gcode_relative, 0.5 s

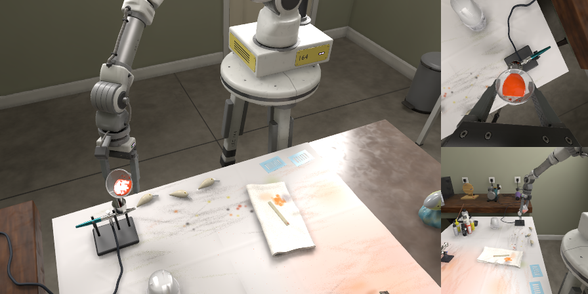R 289 -574 150, 14 -9 -99, -57 -82 0, 63. Camera 967 -589 844, -69 29 -67, 39 92 0

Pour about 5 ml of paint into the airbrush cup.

G91 G1 X1.3 Y-0.9 Z1.6 A5.0 B7.3 C0.4 S61.4
